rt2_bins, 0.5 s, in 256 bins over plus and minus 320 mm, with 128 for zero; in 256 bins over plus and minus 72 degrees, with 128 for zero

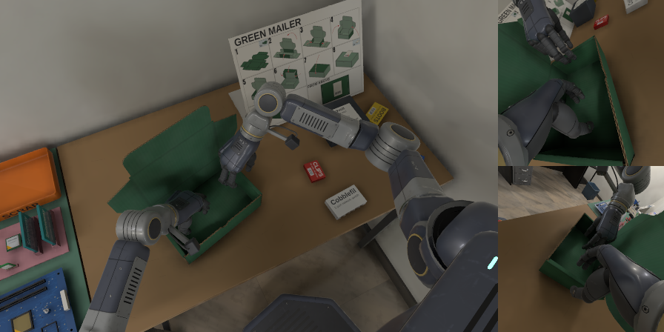R 513 -119 88, 0 0 -100, -7 100 0, 45, tips 15 17 124, 24 77 125, 6 77 125, -10 41 67, -21 39 59. L 504 43 45, 0 1 -100, -33 94 1, 51, tips 18 -13 124, 24 -80 125, 7 -78 125, -10 -40 66, -21 -39 60. Base. Camera 186 112 883, 37 -30 -88, -63 -77 -1

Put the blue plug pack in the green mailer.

0 135 92 144 145 129 86 116 128 128 128 128 128 128 128 128 128 128 128 128 128 128 128 125 151 161 122 126 136 115 127 126 128 128 130 128 128 129 128 128 128 128 128 128 128 128 128 128
